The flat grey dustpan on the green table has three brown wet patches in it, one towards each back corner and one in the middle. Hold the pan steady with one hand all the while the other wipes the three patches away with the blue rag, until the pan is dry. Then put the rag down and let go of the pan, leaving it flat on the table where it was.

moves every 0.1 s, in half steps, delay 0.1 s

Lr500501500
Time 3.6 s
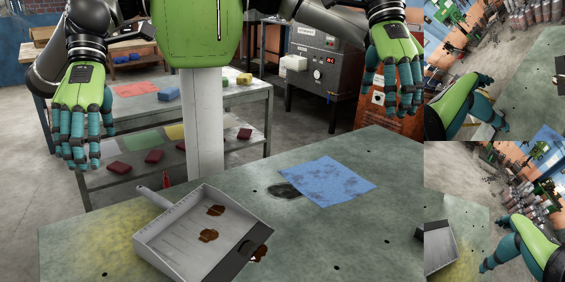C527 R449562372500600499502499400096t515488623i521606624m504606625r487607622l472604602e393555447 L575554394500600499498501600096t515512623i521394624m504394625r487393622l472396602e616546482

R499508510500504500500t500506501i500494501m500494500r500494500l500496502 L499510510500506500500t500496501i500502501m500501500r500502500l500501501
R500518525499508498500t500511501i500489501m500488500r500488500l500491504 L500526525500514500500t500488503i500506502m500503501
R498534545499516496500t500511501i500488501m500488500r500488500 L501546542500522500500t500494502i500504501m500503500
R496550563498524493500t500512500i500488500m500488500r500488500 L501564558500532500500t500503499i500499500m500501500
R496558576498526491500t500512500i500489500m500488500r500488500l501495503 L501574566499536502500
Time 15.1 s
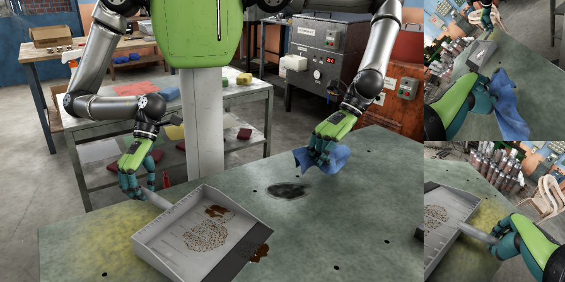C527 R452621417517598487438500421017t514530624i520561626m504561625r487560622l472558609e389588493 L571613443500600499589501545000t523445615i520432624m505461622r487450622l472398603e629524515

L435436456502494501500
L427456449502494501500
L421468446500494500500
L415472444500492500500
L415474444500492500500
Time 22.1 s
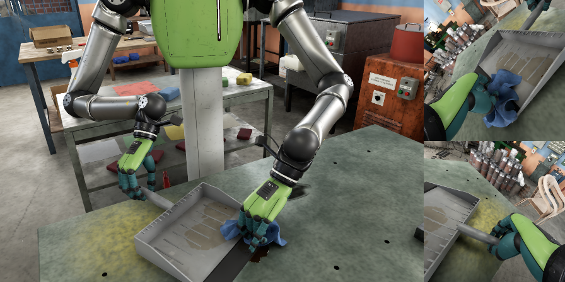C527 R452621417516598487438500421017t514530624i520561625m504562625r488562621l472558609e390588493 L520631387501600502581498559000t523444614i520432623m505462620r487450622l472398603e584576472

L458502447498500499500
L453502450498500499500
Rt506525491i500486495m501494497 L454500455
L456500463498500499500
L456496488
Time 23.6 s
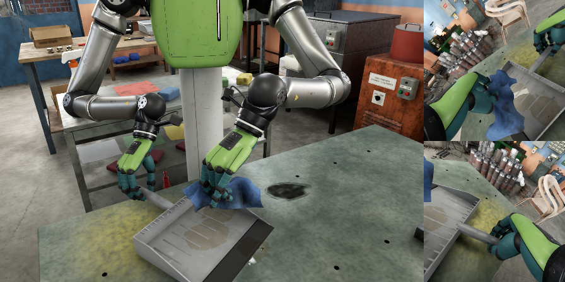C527 R452621417517598487438500421016t514530624i521561625m504562625r488561621l472558609e389588493 L503600390500600500580500560000t523444614i520432623m505462620r487450622l472398603e577571461

L579482571
L580484571
Rt506529489i498484494r501495498 L582484572
Rt506530488i498483493m501492497 L568488562
L550492544
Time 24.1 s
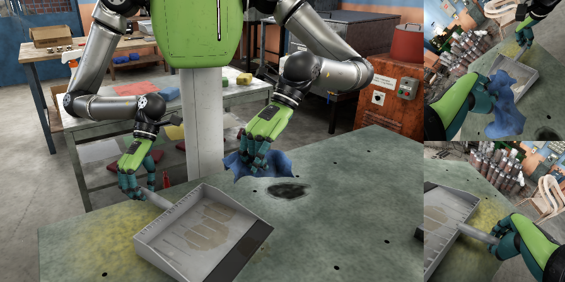C527 R452621417517598487438500421016t514530624i521561625m504562625r488561621l472558609e389588493 L524595409500600500580500560000t523444614i520432623m505462620r487450622l472398603e599568479

Rm500492497 L529494524
L512498509
L502500501500500500500
hold
hold
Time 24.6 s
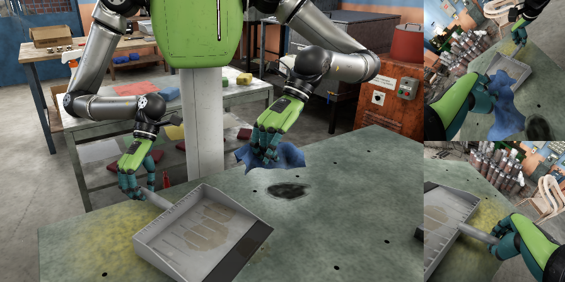C527 R452621417516598487438500421016t514530624i520561625m504562625r488561621l472558609e389588493 L529594414500600500580500560000t523444614i520432623m505462620r487450622l472398603e606564486

hold
hold
hold
hold
hold
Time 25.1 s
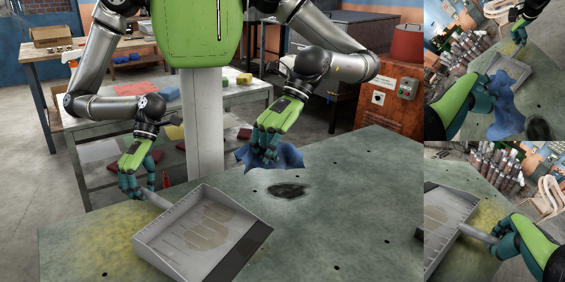C527 R452621417516598487438500421016t514530624i520561625m504562625r488561621l472558609e389588493 L529594414500600500580500560000t523444614i520432623m505462620r487450622l472398603e606564486

hold
hold
hold
Rt506529489i500483494r500496499
hold
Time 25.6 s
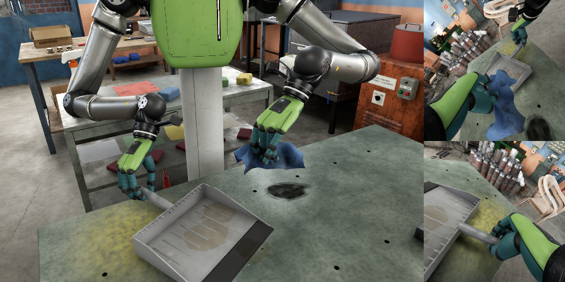C527 R452621417516598487438500421016t514530624i520561625m504562625r488561621l472558609e389588493 L529594414500600500580500560000t523444614i520432623m505462620r487450622l472398603e606564486

hold
hold
Rt505528490i499484494m501493497
Rt505527490
Rt505526490i499485494
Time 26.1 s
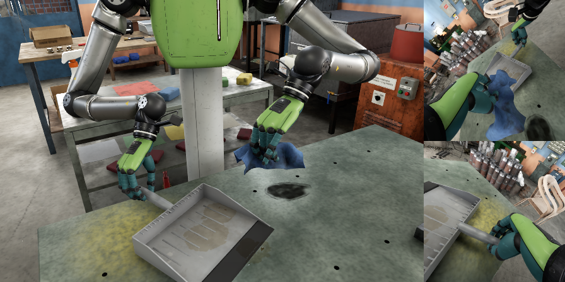C527 R452621417516598487438500421016t515530624i522561626m504562625r488561621l472558609e390588493 L529594414500600500580500560000t523444614i520432623m505462620r487450622l472398603e606564486

hold
Rm500494497
L494500498
Rt505528489i498484494m500493497 L475504493
L449508489
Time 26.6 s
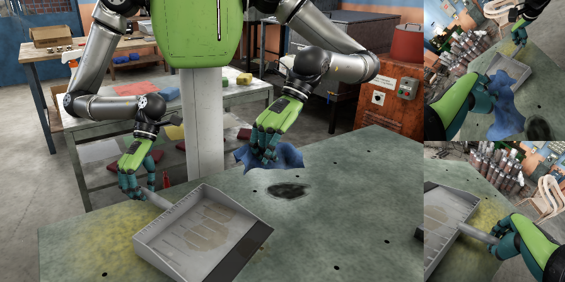C527 R452621417516598487438500421016t515530624i522561625m504562625r488561621l472558609e390588493 L528594413500600500580500560000t523444614i520432623m505462620r487450622l472398603e606565485

L424512484502502499500
L406514479502504499500
L398516477502504499500
L402520478502502499500
L412530479502502499500
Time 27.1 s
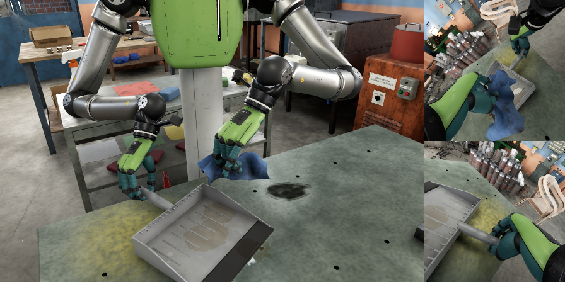C527 R452621417516598487438500421016t515530624i520561625m504562625r488561621l472558609e390588493 L505598408501600502582498558000t523444614i520432623m505462620r487450622l472398603e590572473

L428548483
L457572491
L480592497
L494600500
L499592502
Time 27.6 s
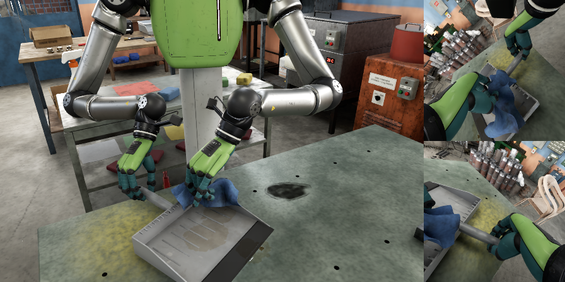C527 R452621417516598487438500421016t515530624i520561625m504562625r488561621l472558609e390588493 L491616405502600504582496557000t523444614i520432623m505462620r487450622l472398603e575579469

L499572502
L501550504501502498500
L506526516505504495500
L509512529510504494500
L512502540513504491500
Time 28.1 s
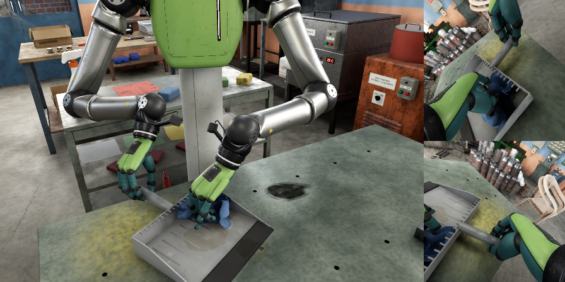C527 R452621417516598487438500421016t515530624i520561625m504562625r488561621l472558609e390588493 L492630408504600506583493555000t523444614i520432623m505462620r487450622l472398603e574582473

L516498540513504491500
L525498521508504494500
L535502501502502499500
L542500482495500503500
L544502474493498504500r500501500
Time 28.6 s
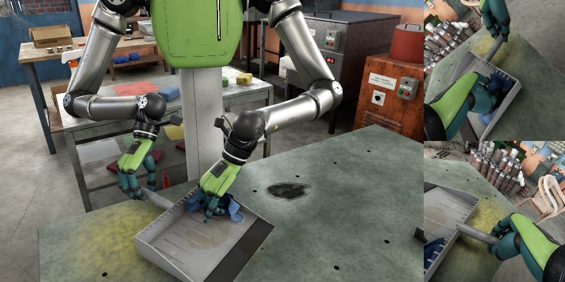C527 R452621417517598487439500421016t514530624i520561625m504562625r488562621l472558609e389588493 L499630413509599512584486552000t523443614i520431624m505462620r487450622l472398603e578581474

L542502468493498504500
L539502461495498503500
L534502457495496503500
L531502454495496503500
L528502456495498503500
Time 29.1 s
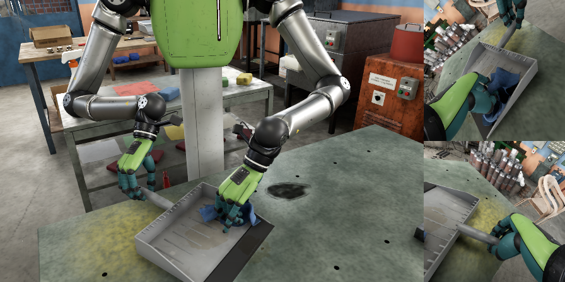C527 R452621417516598487438500421016t514530624i520561625m504562625r488562621l472558609e389588493 L509630403505600507583492555000t523443614i520431624m505463620r487451622l472398603e583579475

L528502456495498503500
L528502456495496503500
L531504454495496503500r500499500
L530506456
L524506455498498501500
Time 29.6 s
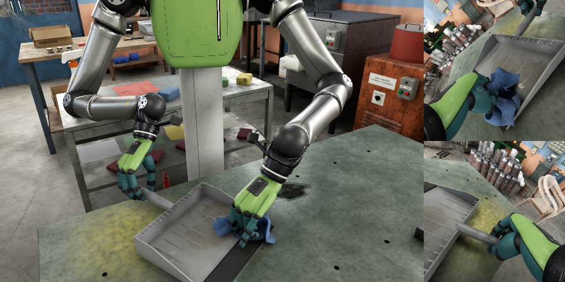C527 R452621417516598487438500421016t514530624i520561625m504562625r488562621l472558609e389588493 L516630391502600502582497557000t523443614i520431623m505463620r488451622l472398603e583576472

L510508453498498501500
L491504456497498503500
L475502462
L463496476498500501500
L457488497
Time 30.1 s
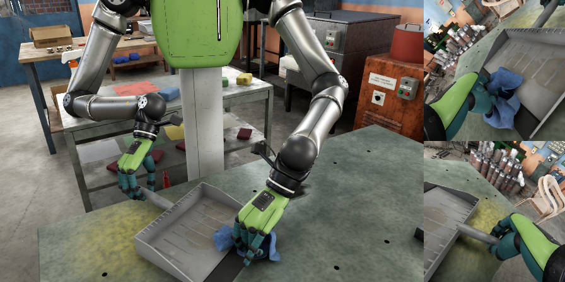C527 R452621417516598487438500421016t514530624i520561625m504562625r488562621l472558609e389588493 L515631379500600501581499558000t523443614i520431624m505463620r488451622l472398603e577575465

L460476512
L465458516
L468438512
L470418513e511480482
L475406516
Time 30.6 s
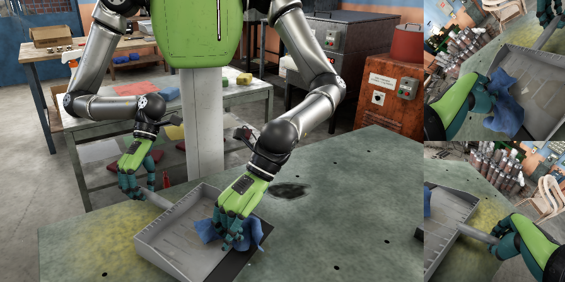C527 R452621417516598487438500421016t514530624i520561625m504562625r488562621l472558609e389588493 L505620382500600500581500558000t523443614i520431624m505463620r488451622l472398603e575574463

L489410526
L511424538
L536446553
L555462566
L568474572
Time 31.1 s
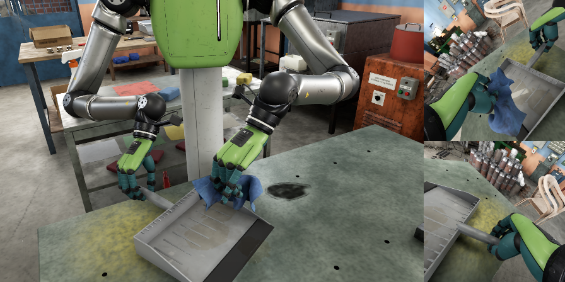C527 R452621417517598487438500421016t514530624i520561625m504562625r488562621l472558609e389588493 L508599392500600500581500558000t523443614i520431624m505463620r488451622l472398603e583569463

L572482573
L576484574
L567484565
L553488551
L534494534
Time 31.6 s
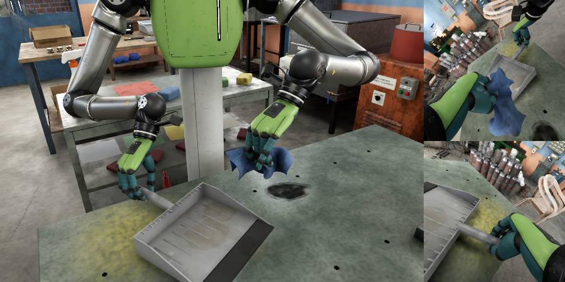C527 R452621417517598487438500421016t514530624i520561625m504562625r488562621l472558609e389588493 L526594411500600499581500558000t523443614i520431624m505463620r488451622l472398603e604564481

L515498514
hold
L500500500
hold
hold
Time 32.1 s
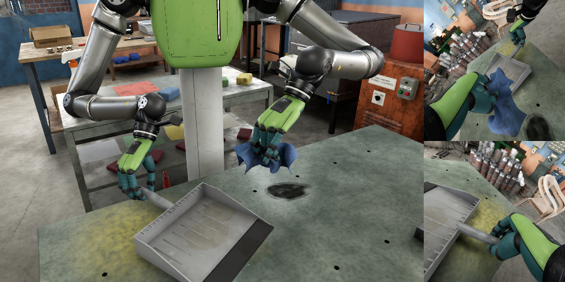C527 R452621417516598487438500421016t514530624i520561625m504562625r488562621l472558609e389588493 L529594414500600500581500558000t523443614i520431624m505463620r488451622l472398603e608562486

hold
hold
hold
hold
hold
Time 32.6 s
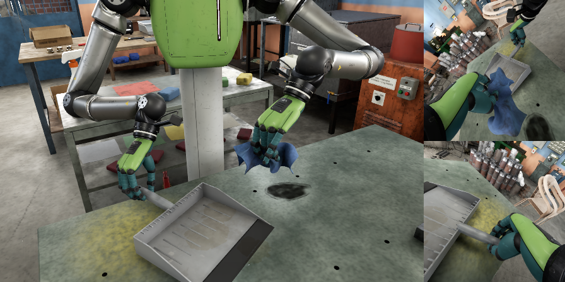C527 R452621417516598487438500421016t514530624i520561625m504562625r488562621l472558609e390588493 L529594414500600500581500558000t523443614i520431624m505463620r488451622l472398603e608562486

hold
hold
hold
hold
hold
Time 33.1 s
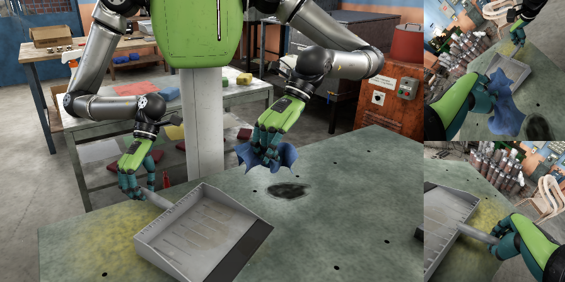C527 R452621417516598487438500421016t514530624i520561625m504562625r488562621l472558609e390588493 L529594414500600500581500558000t523443614i520431624m505463620r488451622l472398603e608562486

hold
hold
hold
hold
L518502511
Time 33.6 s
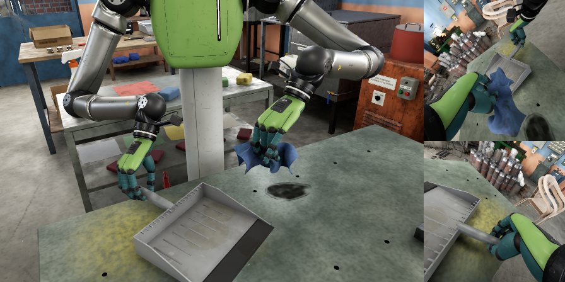C527 R452621417516598487438500421016t514530624i520561625m504562625r488562621l472558609e390588493 L529594414500600500581500558000t523443614i520431624m505463620r488451622l472398603e608562486

L539506525
L563510542
L577512552
L587512556500498500500
Rt507528489i500484494 L588512557
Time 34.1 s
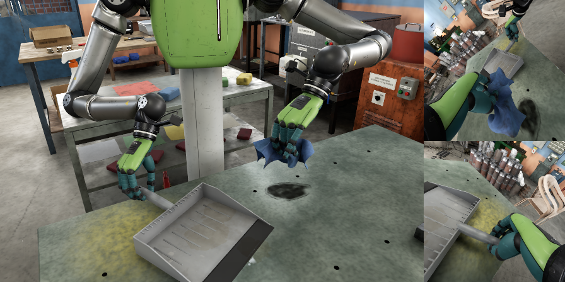C527 R452621417517598487438500421016t514530624i520561625m504562625r488562621l472558609e389588493 L544596424500600500581500558000t523443614i520431624m505463620r488451622l472398603e618553498

L588514559
L588518559
L581530553502500501500
L575546547502498501500
L559570536
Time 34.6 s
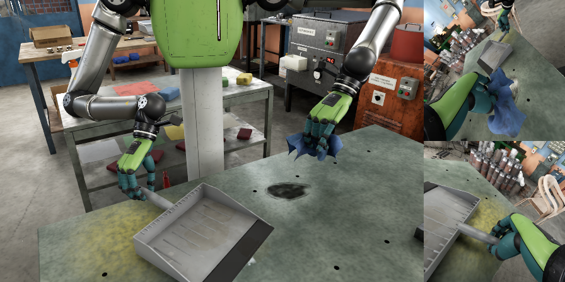C527 R452621417517598487438500421016t515530624i521561625m504562625r488561621l472558609e389588493 L567602439500600500581500559000t523443614i520431624m505463620r488451622l472398603e630519514

L540588527
L526594519
L517584513
L511566507
L505546503
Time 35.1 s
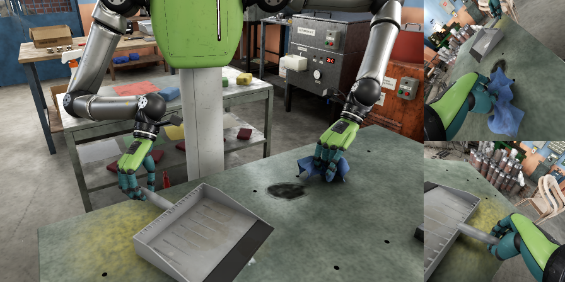C527 R452621417516598487438500421016t515530624i521561625m504562625r488561621l472558609e390588493 L576624445500600500580500559000t523443614i520431624m505463620r488451622l472398603e629524515

L501524502
L500508500
hold
hold
hold
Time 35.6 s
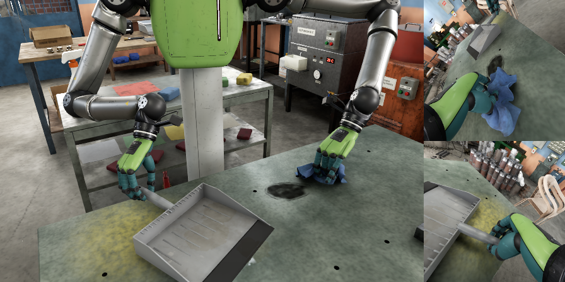C527 R452621417516598487438500421016t515530624i521561625m504562625r488561621l472558609e390588493 L577629445500600500580500559000t523443614i520431624m505463620r488451622l472398603e628529516

Lt497491495i501510498l501502501
Lt505493497i501498501m500496503r500499501
Lt521481490i503468499m498468513r498489504l499499500
Lt531473481i504443487m497428509r495450504l495491495
Lt528469473i505439475m499399483r495421487l492487491
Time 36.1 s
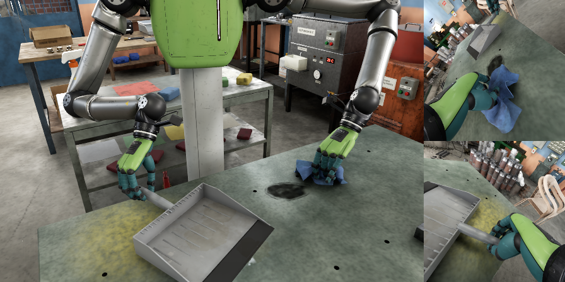C527 R452621417516598487438500421016t515530624i521561625m504562625r488561621l472558609e390588493 L577629445500600500580500559000t537431609i522411625m504443630r486442625l471398603e628529516

Lt513470469i504459475m501425475r497428475l491483485
Lt504480476i502484487m502462477r500458475l493486487
Lt496490489i501494493m501489490r501482484l496492491
Lt496497499m500493492r500492492l498497496
Ll499498497
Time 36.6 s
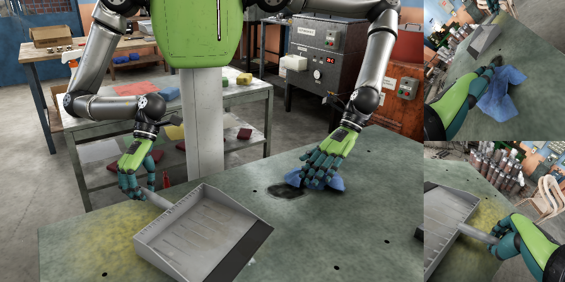C527 R452621417516598487438500421016t515530624i521561625m504562625r488561621l472558609e390588493 L576629445500600500580500559028t558397574i527358598m504351606r482357600l461379588e628529516

Rt504521493i499488496m500495498r500497499 L500496500
Rt501507499i500496499m500498500r500499500 L500480500t501501500
R500496500t500499500i500501500m500501500r500501500 L500458500t500499499
R497480503t500499500i500501500m500501500r500501500l500502500 L500430500
R492458506t500499500i500502500m500502500r500502500l500503500 L500410500
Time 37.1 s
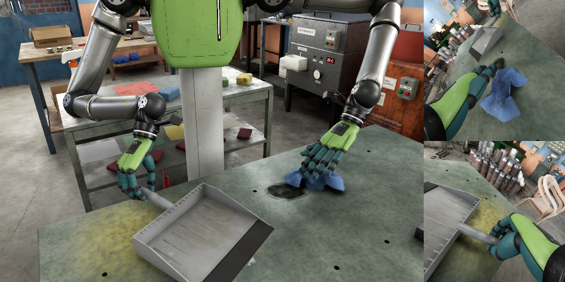C527 R452621417516598487438500421020t514528625i521562626m504563625r487562621l472558609e390588493 L576622445500600500580500559030t556397575i527357596m504347602r482355597l460377585e629525515

R488430507t500499500i500502500m500503500r500503500l500503500e486486482 L500400500
R485410510t501496500i500506500m500506500r500506500l500507500e486484474 L500402500
R484404512t501491500i500511500m500511500r500511500l500513500e491484471 L500424500
R484404512t500489500i500513500m500512500r500512500l499513501 L500444500
R487422509r500509500l500513500 L500472500
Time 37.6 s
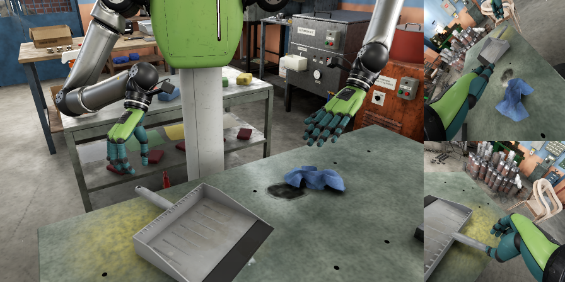C527 R448599420516598487438500422036t515521625i521571626m504572625r487572622l472570609e387585488 L576599445500600500580500559029t556396574i527357596m504347602r482355597l460377585e628498513

R492446506r500505500l501509500
R497474503l501505499
hold
hold
hold
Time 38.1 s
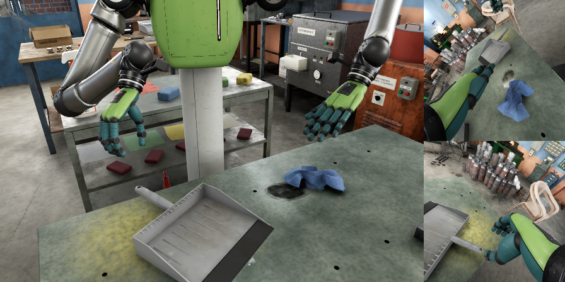C527 R446590421516598487438500421048t515515625i521578626m504578625r487579622l473581609e387583484 L576596445500600500580500559029t556396574i527357596m504347602r482355597l460377585e628495514

hold
hold
R500498500
hold
R500500500
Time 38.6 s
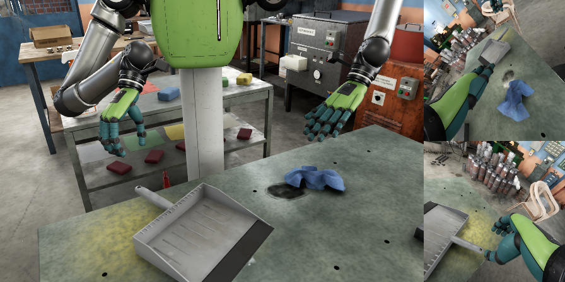C527 R446590421516598487438500422048t515515625i521578626m504578625r487579622l473581609e387583484 L576596445500600500580500559029t556396574i527357596m504347602r482355597l460377585e628495514

hold
hold
hold
hold
hold
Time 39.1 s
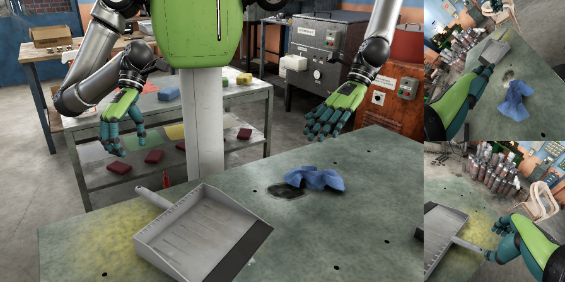C527 R446590421516598487438500422048t515515625i521578626m504578625r487579622l473581609e387583484 L576596445500600500580500559029t556396574i527357596m504347602r482355597l460377585e628495514

hold
hold
hold
hold
hold
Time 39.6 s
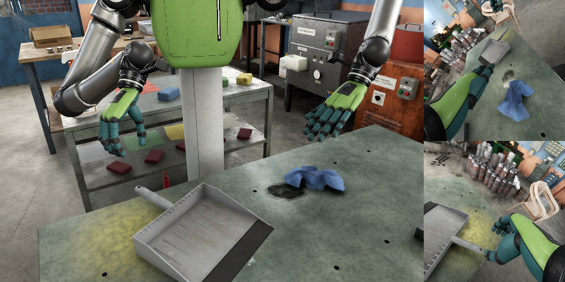C527 R446590421516598487438500422048t515515625i521578626m504578625r487579622l473581609e387583484 L576596445500600500580500559029t556396574i527357596m504347602r482355597l460377585e628495514

done
